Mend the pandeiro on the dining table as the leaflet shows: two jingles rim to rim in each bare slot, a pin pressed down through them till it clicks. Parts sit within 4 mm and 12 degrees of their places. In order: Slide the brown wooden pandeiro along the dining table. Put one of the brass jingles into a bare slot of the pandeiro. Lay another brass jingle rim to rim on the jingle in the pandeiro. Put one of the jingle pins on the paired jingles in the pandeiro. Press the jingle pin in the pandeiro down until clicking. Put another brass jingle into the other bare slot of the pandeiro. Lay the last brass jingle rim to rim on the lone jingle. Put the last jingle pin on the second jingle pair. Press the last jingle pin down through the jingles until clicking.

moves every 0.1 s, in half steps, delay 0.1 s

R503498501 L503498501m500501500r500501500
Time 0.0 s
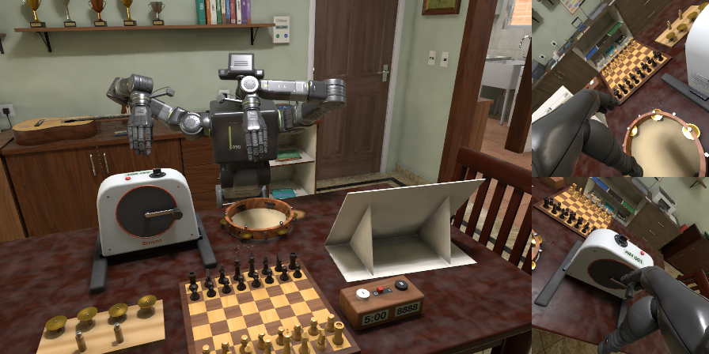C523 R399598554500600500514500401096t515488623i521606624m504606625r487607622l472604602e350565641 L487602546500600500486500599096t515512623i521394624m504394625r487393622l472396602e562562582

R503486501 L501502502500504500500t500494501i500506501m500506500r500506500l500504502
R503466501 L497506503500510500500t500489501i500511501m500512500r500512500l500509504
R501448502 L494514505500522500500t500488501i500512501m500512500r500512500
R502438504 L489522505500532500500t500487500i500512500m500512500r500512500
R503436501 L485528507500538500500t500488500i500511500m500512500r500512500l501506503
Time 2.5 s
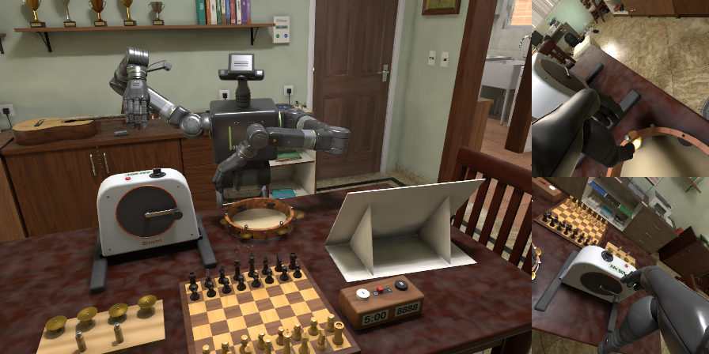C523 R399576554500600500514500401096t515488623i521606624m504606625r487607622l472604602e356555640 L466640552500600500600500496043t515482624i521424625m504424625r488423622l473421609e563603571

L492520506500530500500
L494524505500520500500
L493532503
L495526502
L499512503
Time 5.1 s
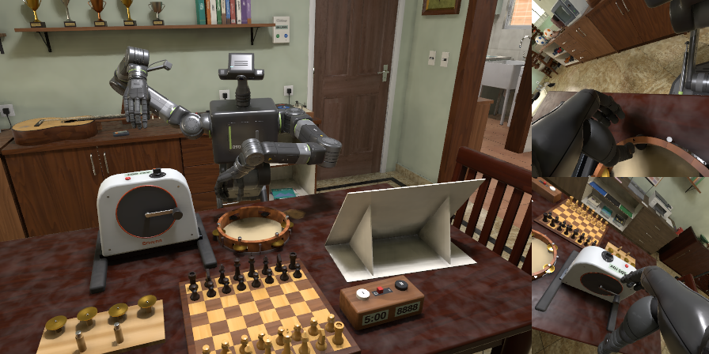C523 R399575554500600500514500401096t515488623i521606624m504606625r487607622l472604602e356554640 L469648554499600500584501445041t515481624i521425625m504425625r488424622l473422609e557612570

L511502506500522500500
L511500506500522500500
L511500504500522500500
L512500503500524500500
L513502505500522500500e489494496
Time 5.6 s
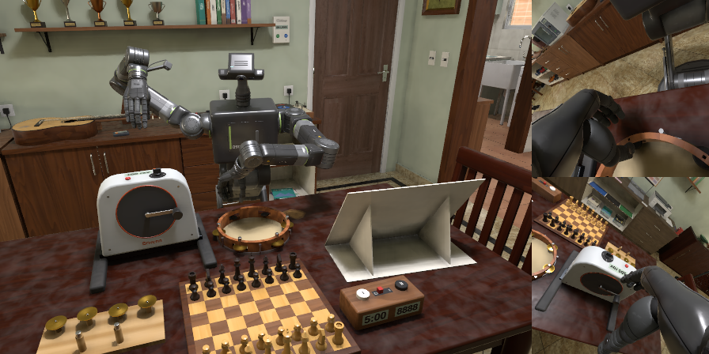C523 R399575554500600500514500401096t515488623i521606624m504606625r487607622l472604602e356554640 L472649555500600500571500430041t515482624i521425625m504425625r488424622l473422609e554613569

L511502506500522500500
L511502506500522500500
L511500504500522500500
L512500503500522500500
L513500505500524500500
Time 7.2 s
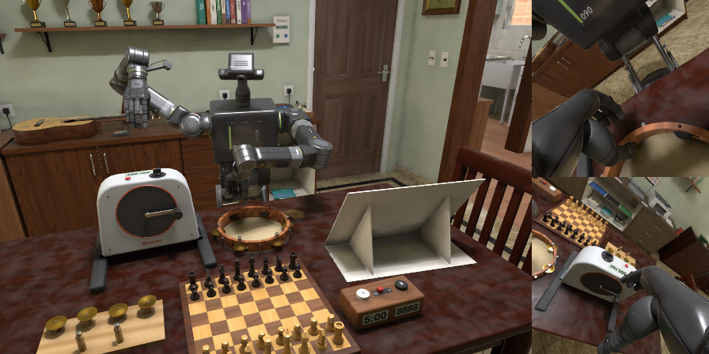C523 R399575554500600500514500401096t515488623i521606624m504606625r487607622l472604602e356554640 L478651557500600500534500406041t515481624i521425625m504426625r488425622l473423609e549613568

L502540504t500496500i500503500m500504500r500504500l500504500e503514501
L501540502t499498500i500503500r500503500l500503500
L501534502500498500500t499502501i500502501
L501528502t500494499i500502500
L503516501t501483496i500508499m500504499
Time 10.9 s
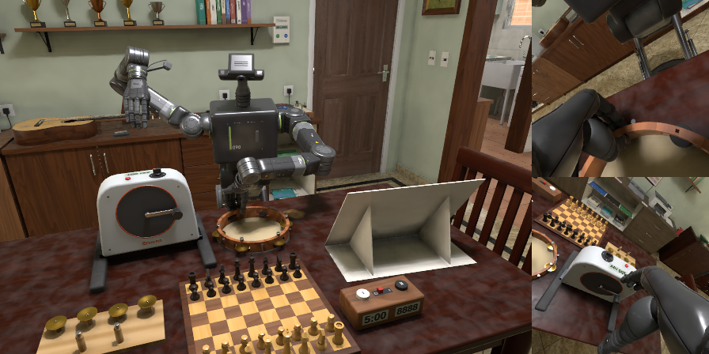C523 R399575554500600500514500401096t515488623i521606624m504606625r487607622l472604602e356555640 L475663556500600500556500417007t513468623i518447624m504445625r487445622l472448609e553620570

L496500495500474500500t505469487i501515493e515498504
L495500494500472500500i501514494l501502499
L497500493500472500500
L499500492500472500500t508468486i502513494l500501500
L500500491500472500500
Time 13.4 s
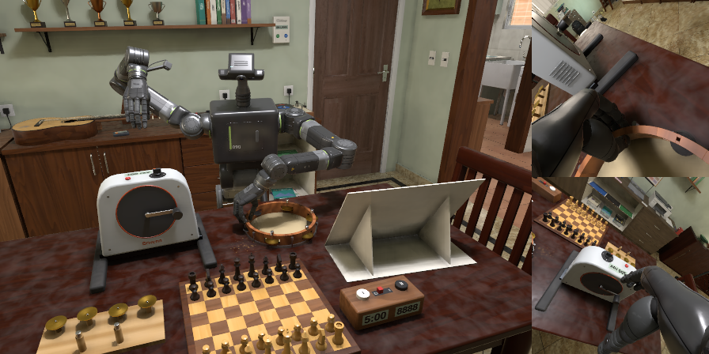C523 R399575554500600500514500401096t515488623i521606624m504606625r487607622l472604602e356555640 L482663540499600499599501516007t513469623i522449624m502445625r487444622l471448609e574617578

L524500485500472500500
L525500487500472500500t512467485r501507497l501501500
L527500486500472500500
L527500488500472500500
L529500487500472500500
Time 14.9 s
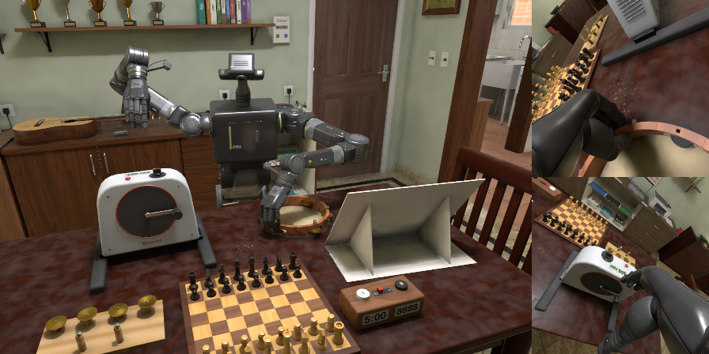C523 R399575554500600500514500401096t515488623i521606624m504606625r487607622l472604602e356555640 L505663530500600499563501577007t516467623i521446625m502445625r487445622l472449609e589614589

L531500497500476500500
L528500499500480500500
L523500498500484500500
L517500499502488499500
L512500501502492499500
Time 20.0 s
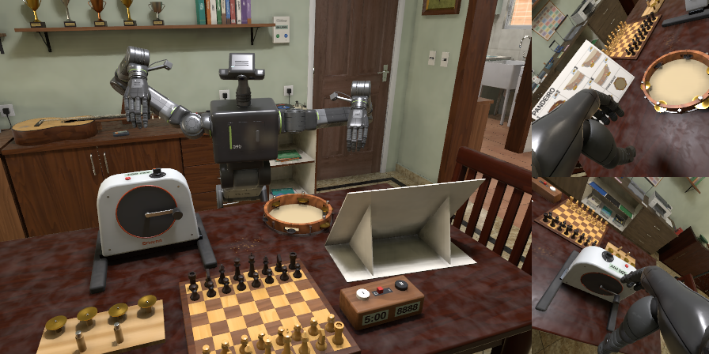C523 R399575554500600500514500401096t515488623i521606624m504606625r487607622l472604602e356555640 L583611583500600499529501596052t515486624i521420626m504420625r487419622l472417609e613601669

hold
B500499501
B499495504
B497488510
B495480516
B494473522
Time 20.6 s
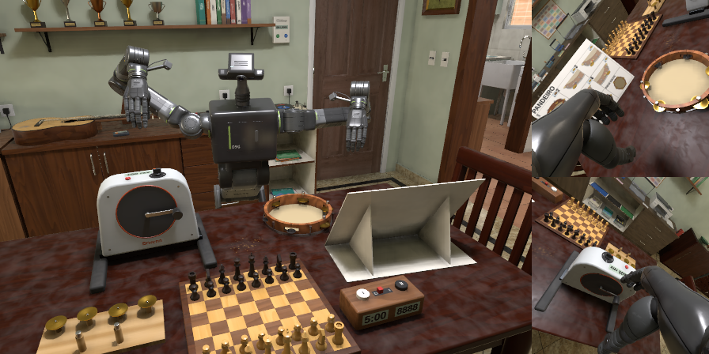C523 R398575553500600500517500401096t515488623i521606624m504606625r487607622l472604602e352555637 L581611586500600500526501596052t515486624i521420626m504420625r487419622l472417609e608601673

B493467527
B492461532
B491455537
B491450541
B490445545
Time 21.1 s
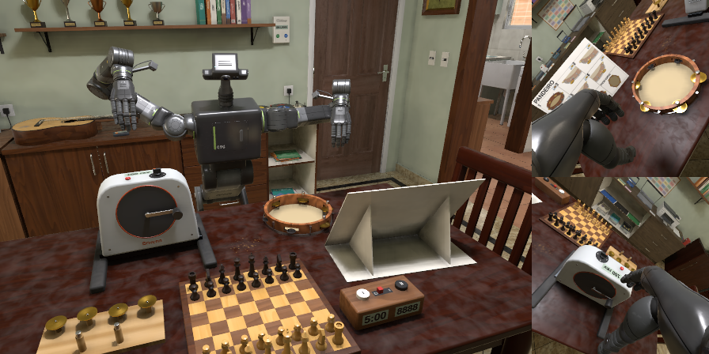C523 R390575546500600500527500404096t515488623i521606624m504606625r487607622l472604602e337555627 L568611599500600499516501599052t515486624i521420626m504420625r487419622l472417609e589601686

B489441548
B488436552
B488433555
B487431556
B487429558
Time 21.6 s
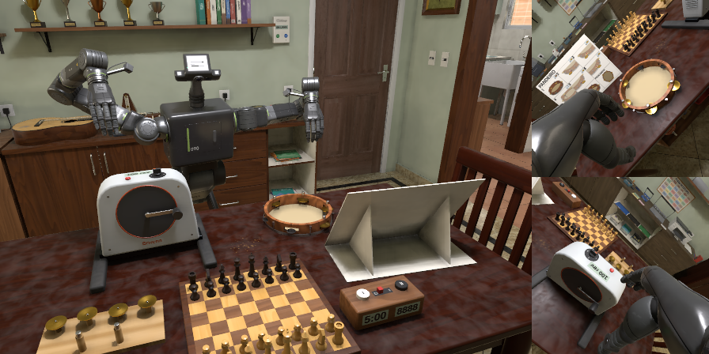C523 R376575529500600500547500412096t515488623i521606624m504606625r487607622l472604602e307555595 L540611618500600499495501600052t515486624i521420626m504420625r487419622l472417609e538601709

B487428559
B487426560
B487428559
B487428558
B488429558
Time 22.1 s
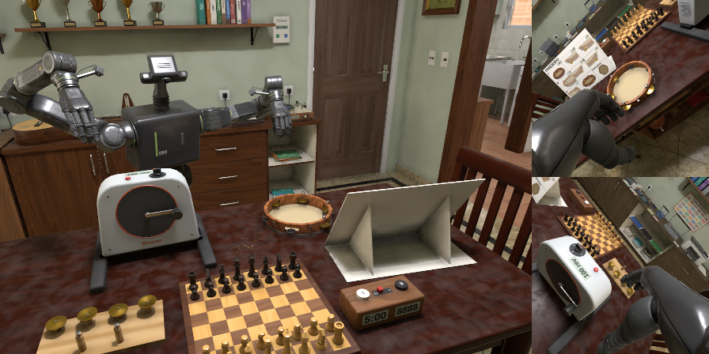C523 R367575512500600500563500423096t515488623i521606624m504606625r487607622l472604602e288555566 L510611631500600499475501597052t515486624i521420626m504420625r487419622l472417609e496601719

B488432556
B488435553
B488438550
B489442547
B490446545
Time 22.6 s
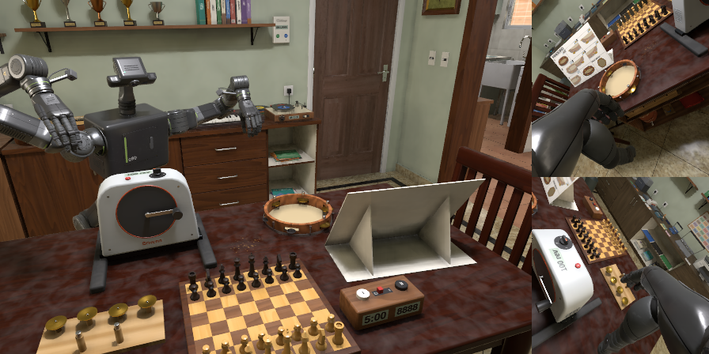C523 R362575490500600500579500438096t515488623i521606624m504606625r487607622l472604602e272555523 L475611638500600500455501589052t515486624i521420626m504420625r487419622l472417609e437601721

B491452539
B492457535
B493463530
B493470525
B494476520
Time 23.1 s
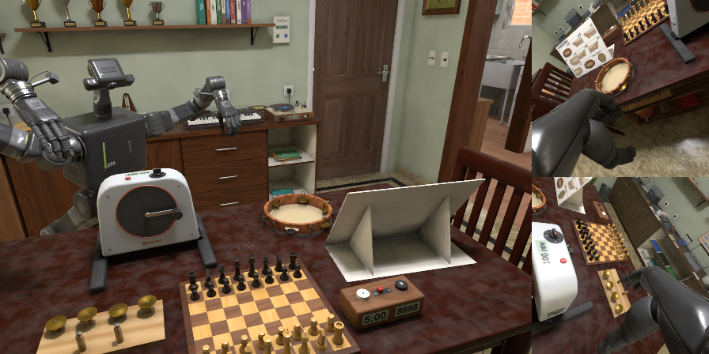C523 R361575478500600500585500448096t515488623i521606624m504606625r487607622l472604602e268555502 L457610638501600500445501584052t515486624i521420626m504420625r487419622l472417609e412601717

B496483514
B498490508
hold
hold
hold
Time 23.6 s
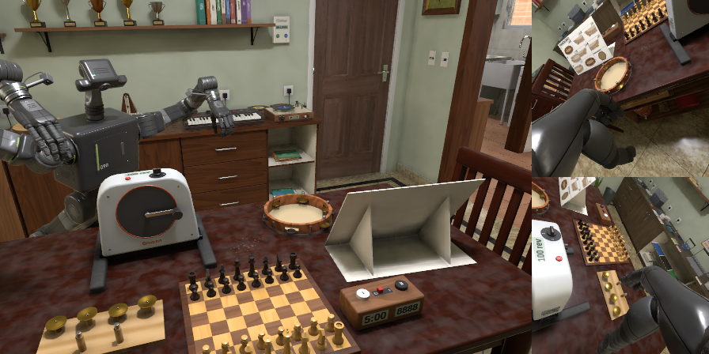C523 R361575475500600500587500451096t515488623i521606624m504606625r487607622l472604602e267555494 L451611638501600500442501581052t515486624i521420626m504420625r487419622l472417609e401601714

hold
hold
hold
Rm500497500
Ri498500500m500480498r500487501l500497502
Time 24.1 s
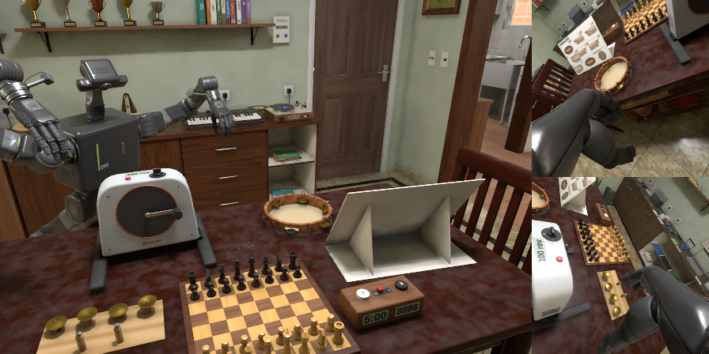C523 R361575475500600500587500451096t515488623i521606624m504606625r487607622l472604602e267555494 L451611638500600500442501582052t515486624i521420626m504420625r487419622l472417609e401601714

Ri496500500m501453483r500460494l502476507
Ri495500500m502445459r502439468l506444494
Rm502461454r503450451l507440465
Ri498500500m501485468r502477453l504463454
Rr501496475l501492467
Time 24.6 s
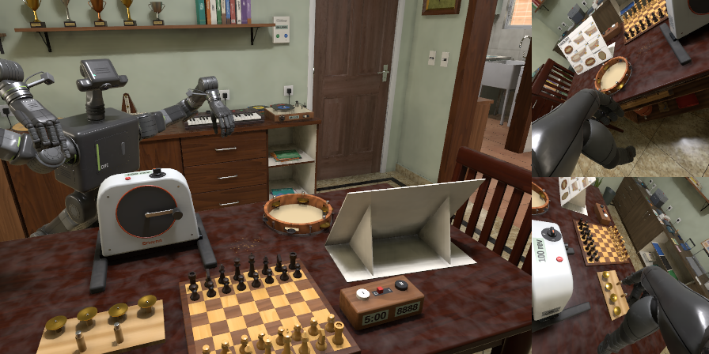C523 R361575475500600500587500451071t515488623i516604624m506545582r490541582l478540584e267555494 L451611638500600500442501582052t515486624i521420626m504420625r487419622l472417609e401601714

Rm500500496r500500491l500501486
hold
R500500496
R497502488501502497500l501500499
R492506473502506495500
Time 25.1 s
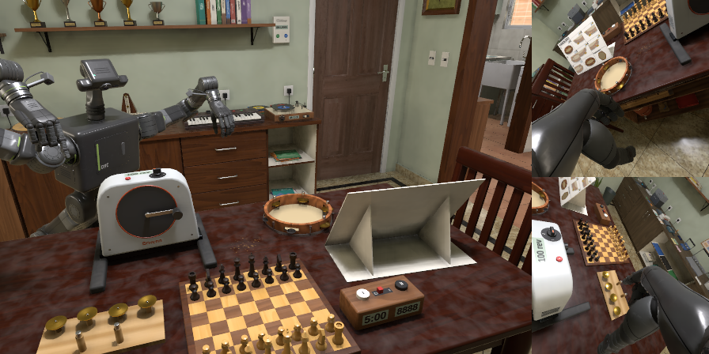C523 R361575475500600500587500451072t515488623i515606624m506544574r490540566l478539561e267555494 L451611638500600500442501582052t515486624i521420626m504420625r487419622l472417609e401601714

R489510455504512494500
R484518439507516490500l500500499
R481526428508518488500
R479538418508520488500
R480550410509520490500e491564469
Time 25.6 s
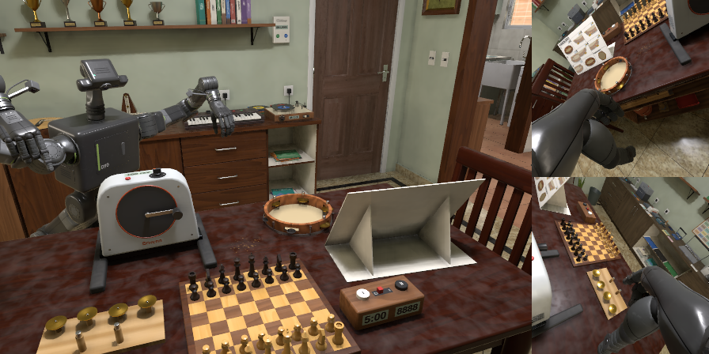C523 R357580461509599505580495440072t515488623i515606624m506544574r490540566l479539560e264563490 L451611638500600500442501582052t515486624i521420626m504420625r487419622l472417609e401601714

R486562410509520491500e499570463
R495576410510520493500e506574460
R507588413509520496500e514576459
R520598421508516499500e524576456
R532602433507512501500e537574455
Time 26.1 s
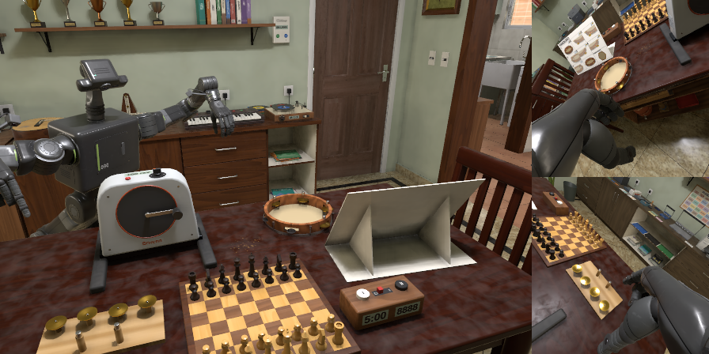C523 R356599438518598512568497426072t515488623i515606624m506544574r490540566l479539560e264582480 L451611638500600500442501582052t515486624i521420626m504420625r487419622l472417609e401601714

R543600444504510505500e545562458
R555598456501508508500e552554459
R564592467498504510500
R568580476494500511500
R567568483490498513500e563530470 Le499500498
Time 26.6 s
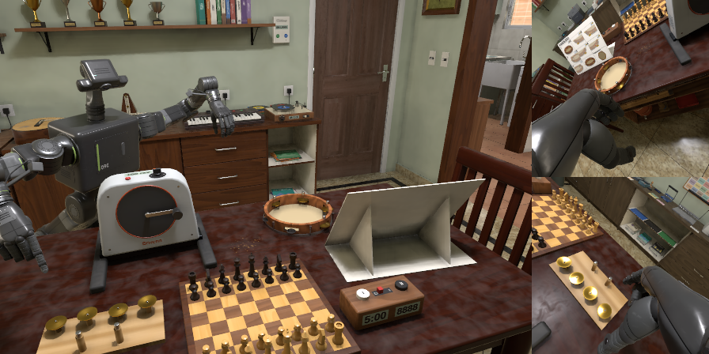C523 R369625425513598514563502422072t515488623i515606624m506544574r490540566l479539560e276598469 L451611638500600500442500582052t515486624i521420626m504420625r487419622l472417609e401601714

R567556488490498511500e558514474
R560540493487496510500 Le499498498
R551534497487496510500
R543522498488496508500e541506488
R534516498492498506500e534498492
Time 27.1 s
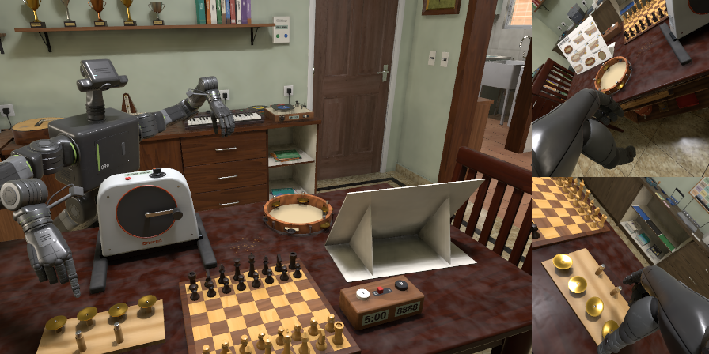C523 R384638422502600504565502424072t515488623i515606624m506544574r490540566l479539560e292604463 L451611638500600500442500582052t515486624i521420626m504420625r487419622l472417609e401601714

R522506499493498503500e522498495
R511502500e512500497
R503500501e502498499
hold
hold
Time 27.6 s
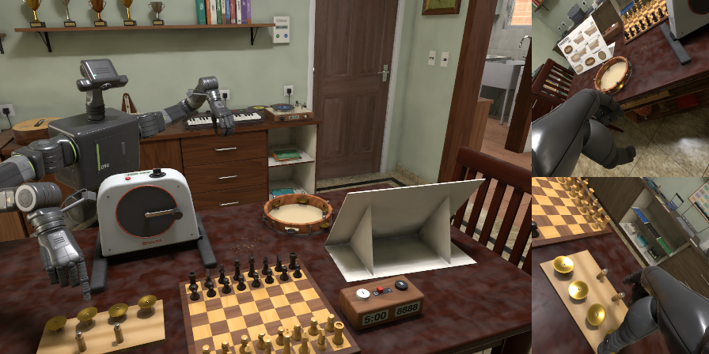C523 R389640422500600500566500425072t515488623i515606624m506544574r490540566l479539560e297604461 L451611638500600500442500582052t515486624i521420626m504420625r487419622l472417609e401601714

hold
hold
hold
R499500498
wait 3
R501518502t500504501i500497501
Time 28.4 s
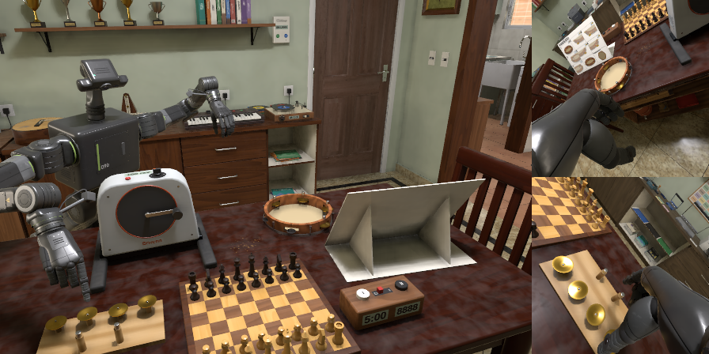C523 R389640422500600500566500425072t515488623i515606624m506544574r490540566l479539560e297604461 L451611638500600500442500582052t515486624i521420626m504420625r487419622l472417609e401601714

R501542502t500509502i500491502
R498562501t500511501i500489501
R497566499498500501500t500512500i500488499
R500558500t500510496i500489493
R500542500t500510490i500488485
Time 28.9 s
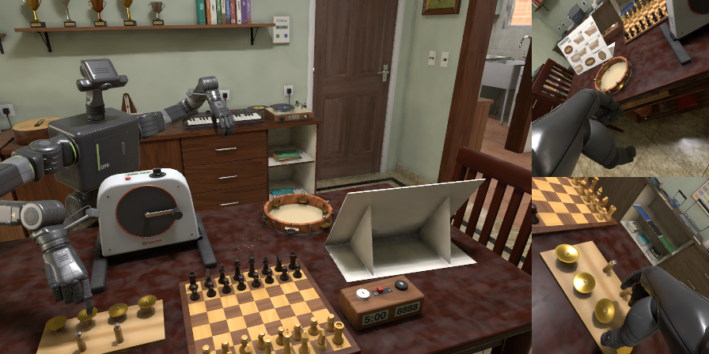C523 R388653422500600500566500425050t515502624i516591625m506544574r490540566l479539560e296606462 L451611638500600500442500582052t515486624i521420626m504420625r487419622l472417609e401601714

R500520500t500508489i500495492
Rt500502495i500497492
Rt500503494i500499498
Rt500502498i500497498m500500499r500500499l500500499
Rt500502496i500500499m500499500r500501500l501500500
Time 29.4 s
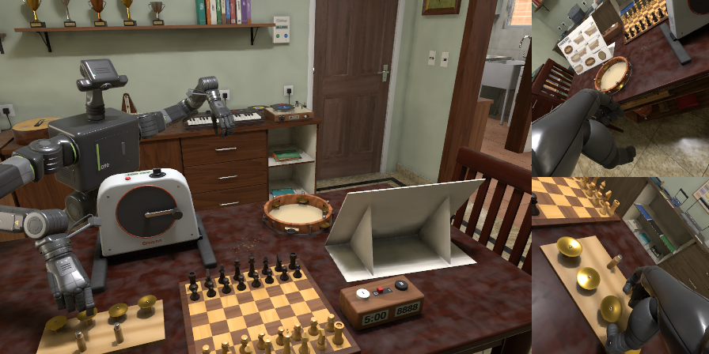C523 R389657422500600500566500425035t516512613i516581611m506544574r490540566l479539560e296607462 L451611638500600500442500582052t515486624i521420626m504420625r487419622l472417609e401601714

Rt500501500i500498499r500500499
R500506500t500501497i500499497m500500501r500500501
R499520498t500502500i500498500m500501500r500500499
R499528498t500506499i501495499m500500498r500501498l500500498
R498528501t499500500i500500499m501500500r500501500l499500500
R501518502t500503499i500497498m500500499r500500499l500500499
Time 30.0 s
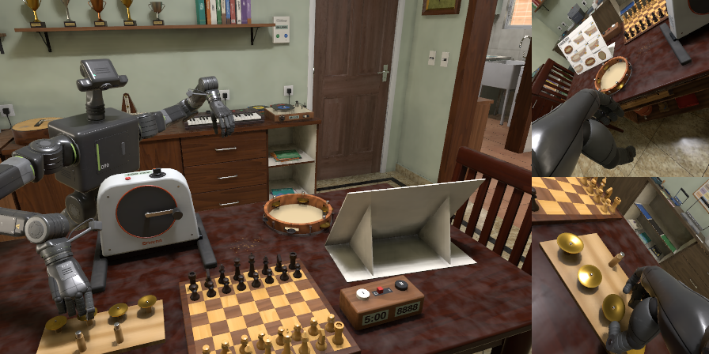C523 R389661421500600500566500425030t515515610i516577610m506544574r490540565l479539559e297608462 L451611638500600500442500582052t515486624i521420626m504420625r487419622l472417609e401601714

R501508502t501506498i501495497m500500497r500500497l500501498
Rt501500498i500501500m500500501r500500501l500500501
R498498501t500497498i499505500m500500502r500500502
Rt499498501i500497500m500500502r500500502l500500502
Rt500502501i501493498m500500498r500500498l501500498
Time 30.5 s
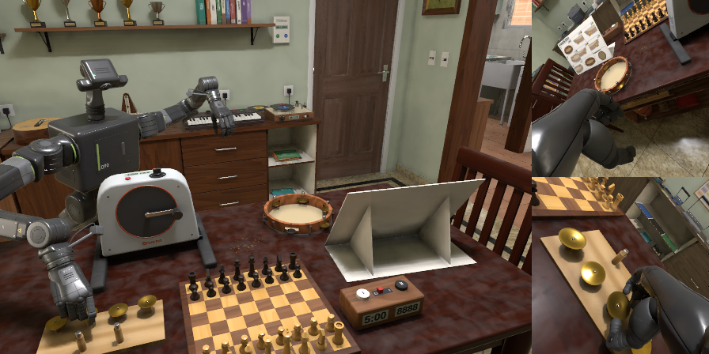C523 R389664422500600500566500425028t516517608i516577608m506543574r490540565l478539559e297609462 L451611638500600500442500582052t515486624i521420626m504420625r487419622l472417609e401601714

Ri501492498m500500497r500500497
Rt501502497i500500501m500500501r500500501l500500501
Rt500499500i500498500m500500501r500500502l500500501
Rt500503500i501494498m500500499r500500499l500501499
Rt500500502i501496499m500500497r500500497
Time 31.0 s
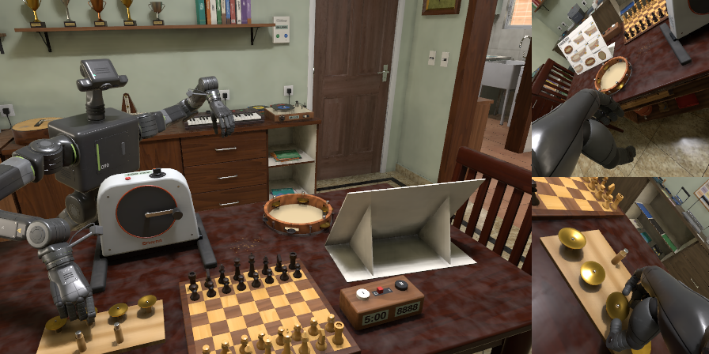C523 R389663421500600500566500425025t516518608i517572607m506543573r490540565l479539559e297609462 L451611638500600500442500582052t515486624i521420626m504420625r487419622l472417609e401601714

Rt501504497i501494499m500500497l500500497
Rt501505497m500500497r500501498l500500498
Ri501494499r500501498l500500498
Rt501503499
hold
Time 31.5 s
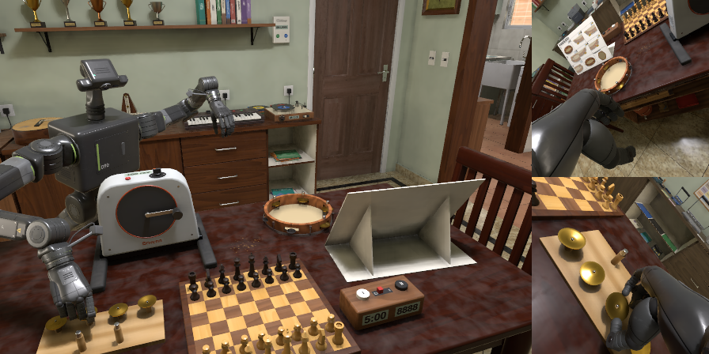C523 R389663421500600500566500425024t516519607i517572608m506544569r490541561l478540555e297609462 L451611638500600500442500582052t515486624i521420626m504420625r487419622l472417609e401601714

hold
R500494500
R500484500
R500472500
R501462502
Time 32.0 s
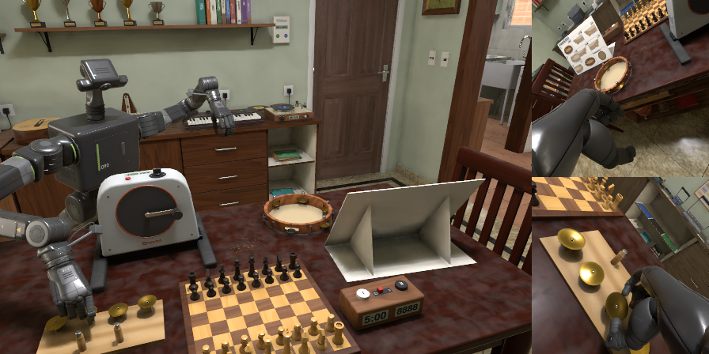C523 R389662421500600500566500425024t517518608i517571608m506543569r490541561l478540555e296608462 L451611638500600500442500582052t515486624i521420626m504420625r487419622l472417609e401601714

R501446502
R502428499500498500500
R504416500500494500500
R508406503500490500500e514480496
R512400503502486499500e522478495
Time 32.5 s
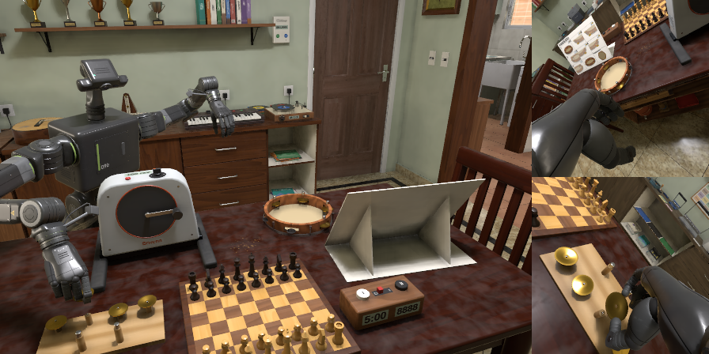C523 R389647421500600500568500426024t517518608i517571608m506543569r490541561l478540555e297606462 L451611638500600500442500582052t515486624i521420626m504420625r487419622l472417609e401601714

R515394504502484499500e530478493
R515392504500484500500e534476493
R515392504500484500500
R515392504500484500500t499502499l501500501
R515392504500484500500
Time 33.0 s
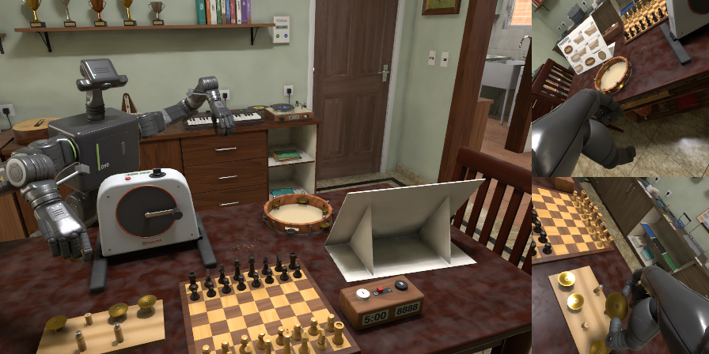C523 R393619422500600500577500436024t517518608i517571608m506543569r490541561l478540555e304600460 L451611638500600500442500582052t515486624i521420626m504420625r487419622l472417609e401601714

R513396505500486500500
R513402505498486501500
R512414503498488501500
R510428502500490500500
R505446502500492500500e525466506
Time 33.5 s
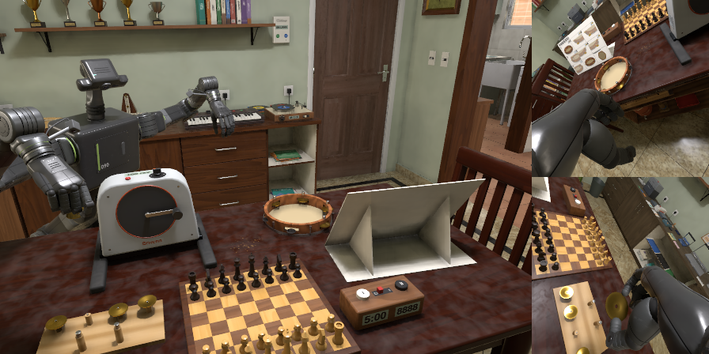C523 R397594423500600500585500447024t516518608i517571608m506543569r490541561l479540556e318590460 L451611638500600500442500582052t515486624i521420626m504420625r487419622l472417609e401601714

R503462503500494500500
R501480502
hold
hold
hold
